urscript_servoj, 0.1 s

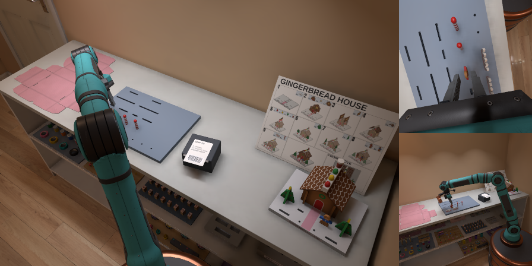R joints -36 17 87 -9 89 -35, 655 396 94, -8 -25 -96, -95 31 0, 25. Camera -227 -277 959, 66 21 -72, 25 -97 -5
servoj([-0.6363, 0.2897, 1.5159, -0.1566, 1.5494, -0.6028])
rq_move(196)

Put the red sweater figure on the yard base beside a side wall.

servoj([-0.6363, 0.2916, 1.5226, -0.1567, 1.5410, -0.6013])
